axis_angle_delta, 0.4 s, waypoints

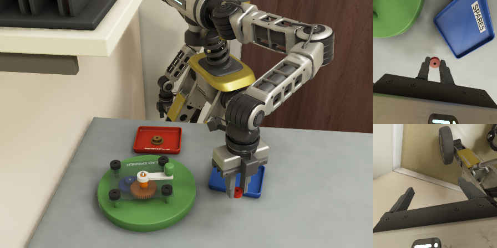R 42 -272 459, 0 0 -100, 0 100 0, 110. L 270 628 907, 0 0 -100, -100 3 0, 24. Base. Camera 660 1136 1532, -37 -73 -58, -89 45 0

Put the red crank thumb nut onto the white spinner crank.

left position: 2.5 -1.6 8.2; rotation: -0.01 0.00 1.00 24.3; gripper: 0.0
